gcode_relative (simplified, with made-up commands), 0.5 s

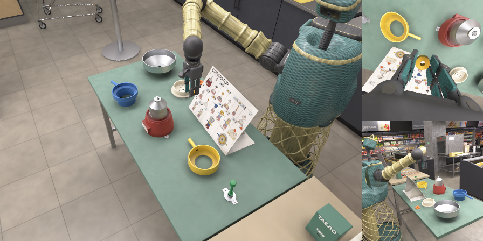R 599 -377 338, 0 1 -100, -34 -94 -1, 30. Base. Camera 1439 263 1192, -54 -45 -71, -65 76 0

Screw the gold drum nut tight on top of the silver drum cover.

G91 G1 X29.9 Y-105.2 Z-35.8 A0.0 B0.0 C0.0 S21.7
